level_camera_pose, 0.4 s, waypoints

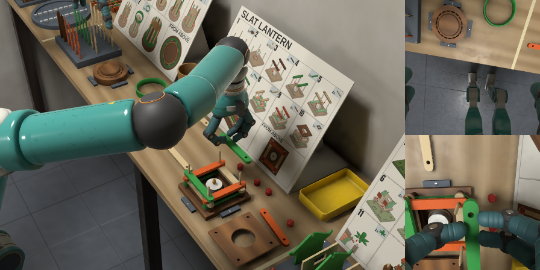R 59 846 997, 0 100 0, 84 0 54, 10, tips 0 -15 130, 12 12 130, -12 12 130. L -284 690 1326, 0 100 0, 63 0 -77, 126, tips 0 75 145, 12 -74 147, -12 -74 147. Base. Camera 953, 0 64 77, 100 0 0
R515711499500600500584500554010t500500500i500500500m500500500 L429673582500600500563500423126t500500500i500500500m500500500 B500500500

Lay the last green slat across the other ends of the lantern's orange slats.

R516712497499600500585500553000t500504498i500498499m500498499
